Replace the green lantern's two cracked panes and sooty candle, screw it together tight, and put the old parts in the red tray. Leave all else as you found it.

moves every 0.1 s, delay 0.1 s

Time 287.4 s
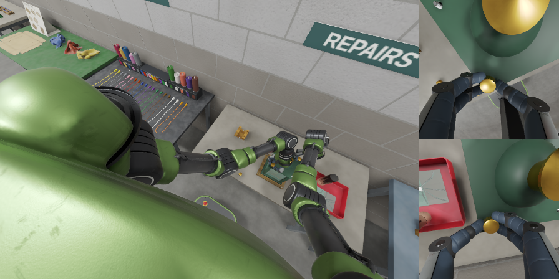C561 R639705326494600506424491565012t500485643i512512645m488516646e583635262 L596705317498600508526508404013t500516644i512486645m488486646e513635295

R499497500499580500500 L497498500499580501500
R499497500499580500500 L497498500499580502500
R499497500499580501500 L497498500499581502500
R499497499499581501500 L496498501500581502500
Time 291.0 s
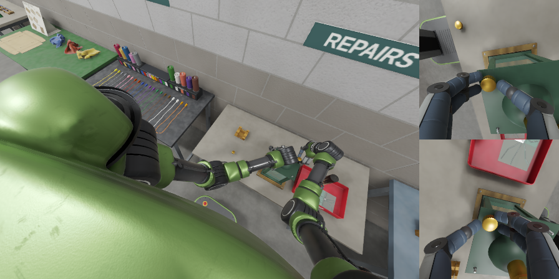C561 R639704327499600492486492401022t500480644i512517645m488520646e581644247 L596704317495600494568508573023t500521644i512481645m488481646e503644284

R498496500501426500500t500499500 L498497500501426500500t500502501i500498501m500498501
R498496500501424500500 L499496501502424499500
R498496500501423501500t500500501 L498496501502423500500i500499500m500499500
R497496500501423501500 L498496501502423500500i500499500
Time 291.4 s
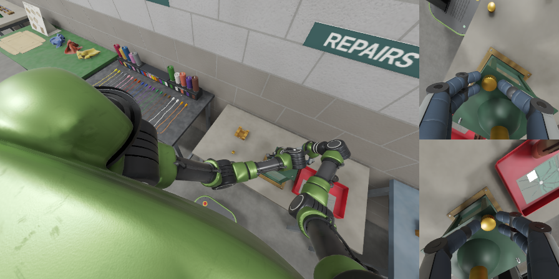C561 R639704326505600493558491419025t500478644i512519645m488521646e587640251 L596704317500600492498508600026t500522645i512479646m488479646e510639284

R497497499501423501500 L497497500501423500500t500501500m500499500
R497497499500423501500 L497498500501423500500
R497497499500423501500t500502499 L497498500500423501500
R497497498500423501500 L497498499500423501500
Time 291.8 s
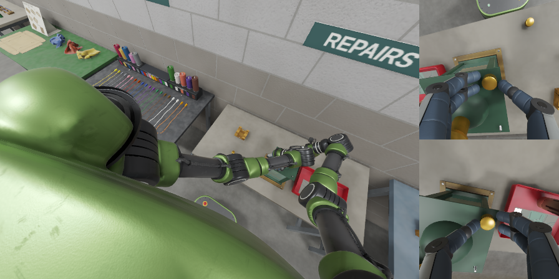C561 R639703326508600499599492485026t500478645i512520645m488521646e594631259 L596703317506600495427508568028t500523645i512478646m488478646e521631286

R498497498499424501500 L496497499500424501500
R498497498499424501500t500503499 L496497499500424501500
R498497498499423501500 L496498499500424501500
R498498498499423500500 L497499499500423501500
